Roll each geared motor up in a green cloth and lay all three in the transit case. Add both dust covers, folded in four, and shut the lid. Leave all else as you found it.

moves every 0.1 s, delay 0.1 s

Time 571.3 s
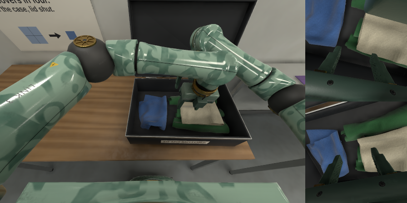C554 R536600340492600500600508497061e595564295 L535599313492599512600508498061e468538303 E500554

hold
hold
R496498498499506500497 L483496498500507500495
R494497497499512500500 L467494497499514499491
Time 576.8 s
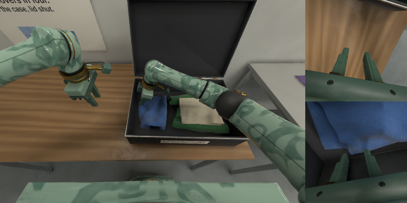C554 R486628340471596501499500400033e562574299 L446590316500600505500505400031e382549282 E500554

R500505500
R500505500
R500505499
R500504499
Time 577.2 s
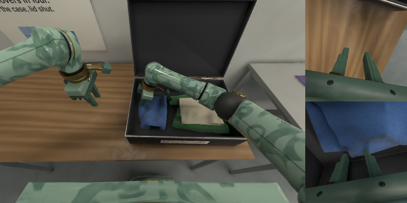C554 R486630340471596501499500400033e561575298 L446590316500600505500505400031e382549282 E500554

hold
hold
R500499500500500501500
hold
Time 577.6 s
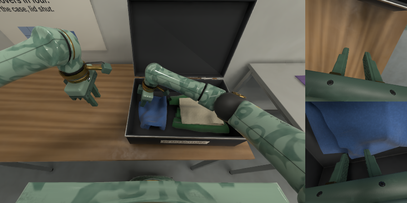C554 R486631340470596501499500400033e561575298 L446590316500600505500505400031e382549282 E500554

hold
R500500499
R500501499
hold
R500501500
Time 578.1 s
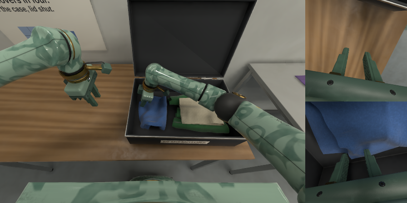C554 R486632340470595501499500400033e561576298 L446590316500600505500505400031e382549282 E500554

R500501500500500500494
R500501499
R500500498500500500493
R500500497500500500495
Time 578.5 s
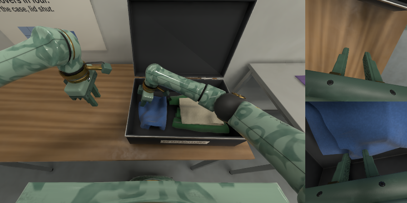C554 R486632340470595500499500400027e561576297 L446590316500600505500505400031e382549282 E500554

R501500498500500500493
R501501498
R500501498500500500496
R500501498
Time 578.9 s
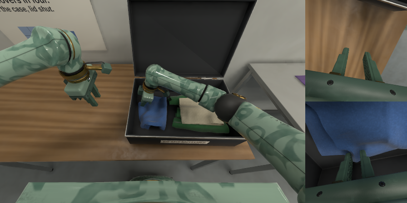C554 R486633339470595500499500400017e562576297 L446590316500600505500505400031e382549282 E500554

R500501498500500500496
R500501498
R500500498500500500497
R500500497
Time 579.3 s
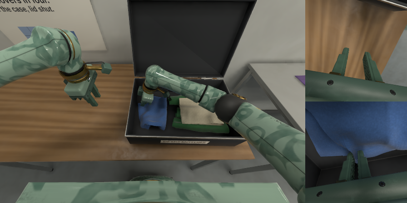C554 R486633339470595500499500400009e562577297 L446590316500600505500505400031e382549282 E500554

R500501497500500499497
hold
hold
hold
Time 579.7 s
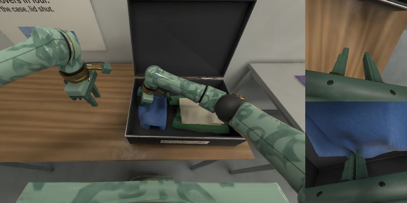C554 R486633338470596501499500400002e562577297 L446590316500600505500505400031e382549282 E500554

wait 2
R501493499
R503487498
R503483499
R503483499
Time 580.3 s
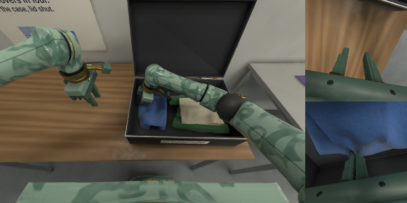C554 R486630338470596501499500400002e563576298 L446590316500600505500505400031e382549282 E500554

R503483499
R503484499
R503483500
R503484499499499500500
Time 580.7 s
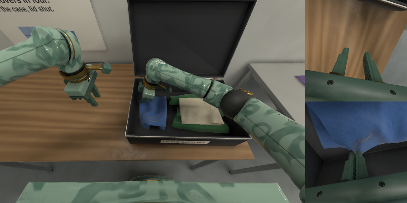C554 R488623338470596501499500400002e565573299 L446590316500600505500505400031e382549282 E500554

R502490499
hold
hold
hold
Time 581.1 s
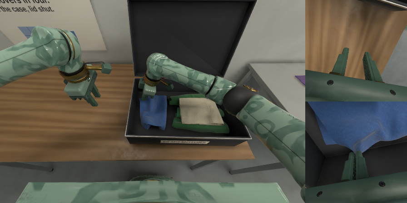C554 R489619338470596500500499400002e567571300 L446590316500600505500505400031e382549282 E500554

R507490501502493500500 L504500503
R514480502504486500500 L509501506
R518475503504483501500 L512501508
R518475503504483501500 L512501508
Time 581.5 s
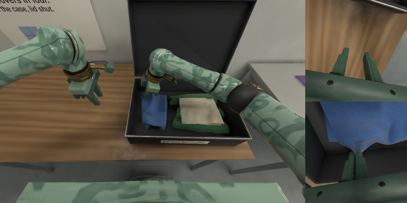C554 R492614338470595499513503401002e569569301 L448590317500600504500504400031e384549284 E500554

R517476502505483500500 L511501508
R517477502505483500500 L511501507
R517483501505484500500 L511501507
R519488500506484500500 L511501507499501500500
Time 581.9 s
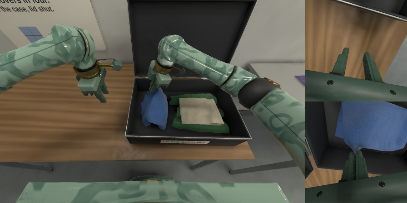C554 R500604340470595499537510408002e576564301 L453591321500600505500505400031e388550288 E500554

R519491500507485500500 L511501508
R518492500507486500500 L511501507
R518492499507485500500 L511501507
R519491499507485501500 L511501508
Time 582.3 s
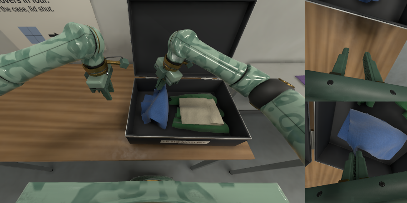C554 R508600340469595502556520420002e583563300 L458592324500600503499503400031e393550292 E500554

R519492499506486501500 L511501508
R519492500506486500500 L512501507
R518492500507485500500 L511501507
R518492499507485500500 L511501507
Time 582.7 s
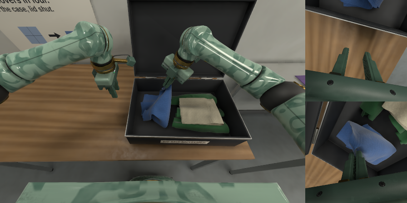C554 R516597340468595504572527436002e590563297 L463592328500600503499503400031e398551295 E500554

R518495498507485500500 L513503508499500500500
R517497497507486500500 L515504508
R517500496507486499500 L516505508
R517500496507486499500 L516505507
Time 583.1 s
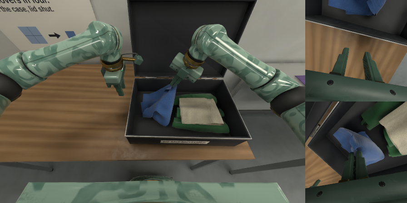C554 R523595339467594507583533456002e596564294 L469594331500600502499502400031e404551298 E500554

R516500496507485499500 L515505507500500499500e516508506
R516499496507485499500 L516505507499500499500e517508505
R516500496507486499500 L516506508
R516499496507486499500 L515505508500500500500
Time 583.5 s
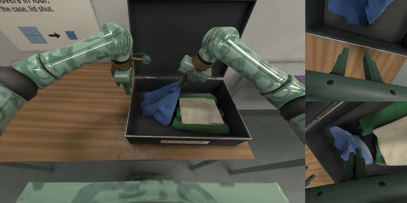C554 R530595337466594510591535479002e602566289 L476596335501600501499501400031e411554301 E500554

R517500495507486499500 L515506507
R516499496506486499500e510507489 L515505507500500500500
R510500498504491499500e505506493 L509503504
R503500499 L503501501500500500500
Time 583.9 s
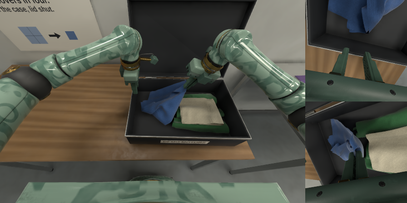C554 R537595336465593512594535501002e607568284 L482599338500600500499500400031e418555303 E500554

hold
hold
hold
hold
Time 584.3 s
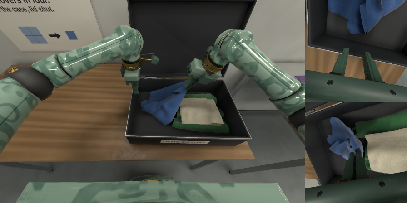C554 R537595336465593512594535502002e607568284 L482599338500600500499500400031e419556304 E500554

hold
hold
R498491496501497500500
R496482492502495500500
R495479490503494499500
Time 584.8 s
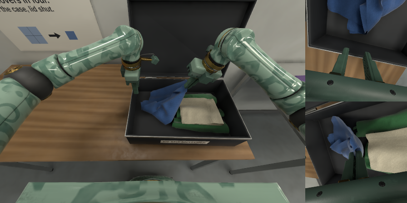C554 R537593335465593512594535505002e607568284 L482599338500600500499500400031e419556303 E500554

R494479489502494499500
R494479490502493499500
R495479491502493499500
R495479490502494499500
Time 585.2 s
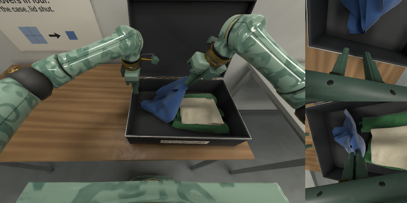C554 R534584331465593512593533515002e608563286 L482599338500600500499500400031e419556304 E500554

R494479490502494500500
R494479490503493500500
R495479490503493499500
R495479490502494499500
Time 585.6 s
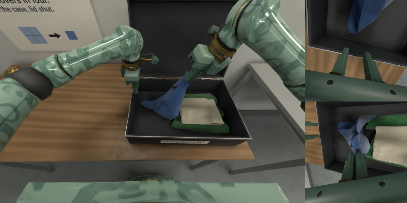C554 R532575327465593513592531525002e608557288 L482599338500600500499500400031e419556304 E500554

R495481491502495499500
R497488494501496500500
R498495498500498500500
hold
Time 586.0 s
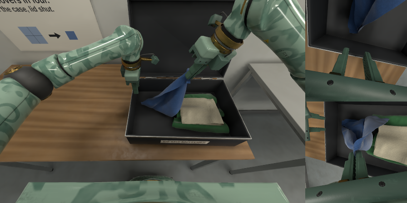C554 R531569324465593512590530531002e608552290 L482599338500600500499500400031e419556304 E500554

R500500499
hold
hold
hold
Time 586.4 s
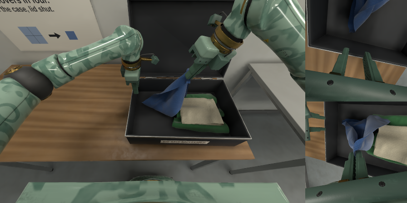C554 R531569324465593512590530531002e608552290 L482599338500600500499500400031e419556304 E500554

hold
hold
hold
hold
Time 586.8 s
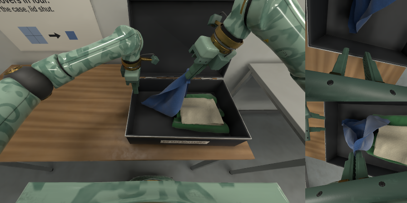C554 R531569324465593512590530531002e608552290 L482599338500600500499500400031e419556304 E500554

hold
hold
hold
hold
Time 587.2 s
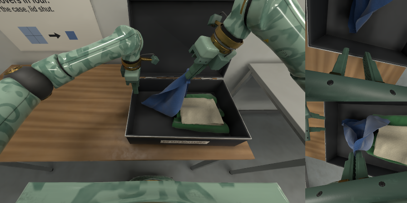C554 R531569324465593512590530531002e608552290 L482599338500600500499500400031e419556304 E500554

hold
hold
R500496500501500500500 L500495499e499491501
R500488499e504481496 L500488499e498475500
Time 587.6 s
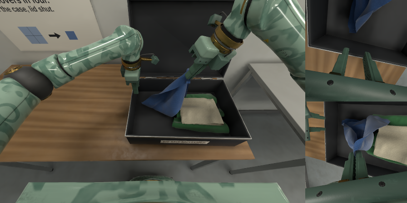C554 R531569324465593512590530531002e608552290 L482599338500600500499500400031e419556304 E500554

R500479498e505467494 L500479500e498462498
R500473498e504463493 L499473499501500500500e499459497
R500472499e502464494 L499471499e500460497
R500475500e501469495 L500475500e501466496
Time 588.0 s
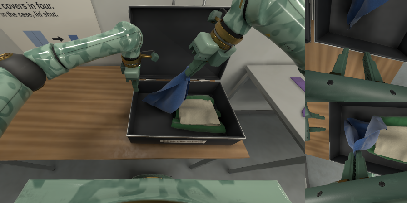C554 R531567326465593513590530531002e609548291 L482597341500600501499501400031e419549306 E500554

R500478500e501473495 L500478500e502471496
R500480500e500476495 L500481500e502474496
R500482500e500477495 L500483500e503475496
R500490500e501482495 L500489500e503481497
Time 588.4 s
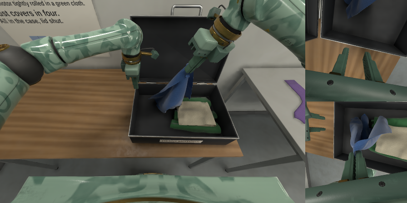C554 R531567330465593513590530531002e609545292 L482597344500600501499501400031e419545307 E500554

L500497500e501491498
hold
hold
hold
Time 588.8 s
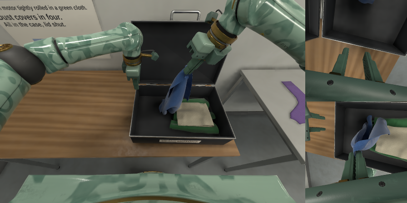C554 R531570331465593513590530531002e610544292 L482600345500600500499500400031e420544307 E500554

hold
hold
hold
hold
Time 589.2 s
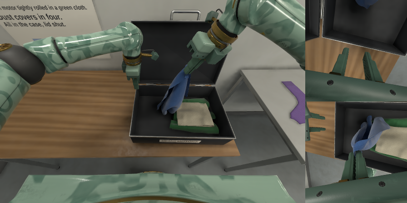C554 R531569331465593513590530531002e610544292 L482599345500600501499501400031e420544307 E500554

hold
hold
hold
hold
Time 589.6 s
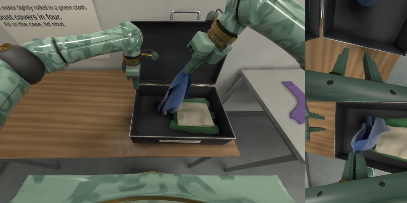C554 R531569331465593513590530531002e610544292 L482599345500600501499501400031e420544307 E500554

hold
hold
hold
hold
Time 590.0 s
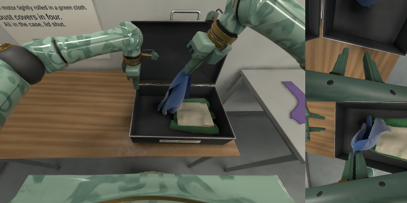C554 R531569331465593513590530531002e610544292 L482599345500600501499501400031e420544307 E500554

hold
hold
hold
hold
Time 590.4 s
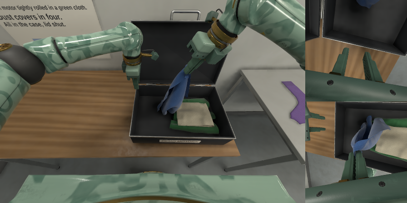C554 R531569331465593513590530531002e610544292 L482599345500600501499501400031e420544307 E500554

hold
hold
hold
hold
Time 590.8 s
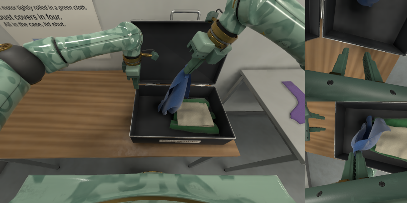C554 R531569331465593513590530531002e610544292 L482599345500600501499501400031e420544307 E500554

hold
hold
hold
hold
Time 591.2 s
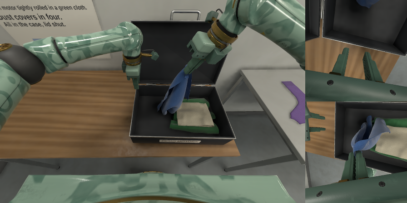C554 R531569331465593513590530531002e610544292 L482599345500600501499501400031e420544307 E500554

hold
R492491501501495499500 L487499497500500493503
R485482502503491499500 L474497496500499486506
R480478502504489498500 L465497496501499483500
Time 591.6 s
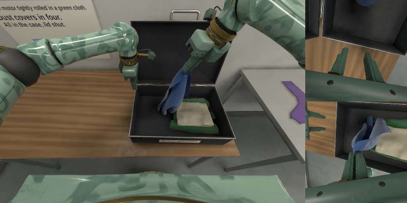C554 R528567331465593512589529536002e608543293 L478599345507600501499501400037e416545306 E500554

R480478502505489498500 L466497495501500483504
R483478502505489499500 L469496495501500483500
R484478503504489499500 L469496496501500483503
R483479503504489499500 L468496496501500483500
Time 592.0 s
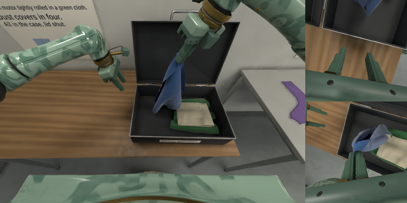C554 R521558332465593513582524551002e601537298 L465597343531595502500502400044e396551295 E500554

R481479503504489499500 L468497496500499484500
R483481503504490498500 L474499498500499485500
R486483503504490498500 L482502500501500487500
R487484504504490498500 L485504501501500488500
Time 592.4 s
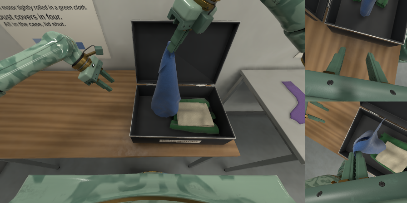C554 R514550334466593512574519565002e593532302 L453597342552585503501503400044e383555283 E500554

R487484505504491498500 L485504502501500488503
R486484504504491498500 L484504502501500487500
R486484504504491498500 L484504501501500488500
R486484504504491498500 L485503501501499488500
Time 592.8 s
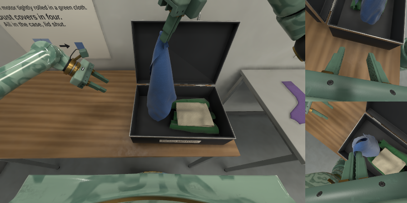C554 R508543336467594512564513576002e586527305 L446599343567574504501504400047e379559276 E500554

R487484504504491497500 L485504501501499488500
R486484504504491497500 L484504501501500488500
R486484504504491498500 L484503501501500488500
R486484504503490498500 L484503501501500488503
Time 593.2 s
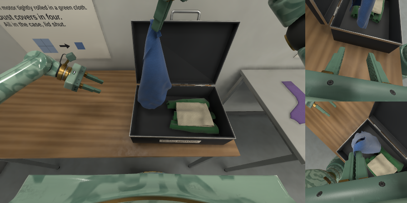C554 R502536338469594513554506584002e577522306 L439600344579561505502505400047e377562271 E500554

R488485504503491498500 L486503501501500488500
R492491502502495499500 L491502501
L498500500500500498500
R501499500501500500500 L501499500
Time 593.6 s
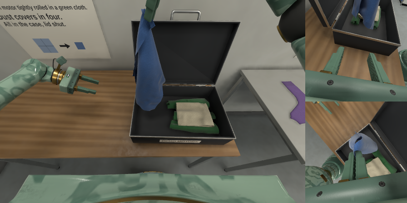C554 R497532340470595512545503589002e570518307 L434602344587550506503506400050e378565270 E500554

hold
hold
hold
hold
